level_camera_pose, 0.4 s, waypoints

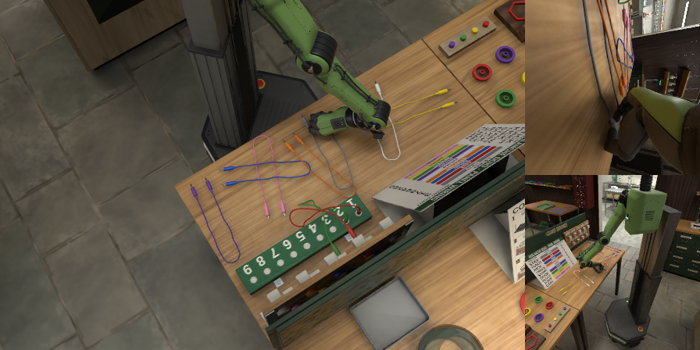R 77 1691 837, -36 68 64, -87 0 -49, 4, tips 17 34 106, 18 62 108, 6 44 74, -10 41 66. Base. Camera 2512, -5 93 36, 100 6 0
R519923459464568564413500451004t500500500i500500500m500500500r500500500 B500500500

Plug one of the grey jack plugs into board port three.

R520923459464568564413501450000t501506497i502492496m500500499r500500499
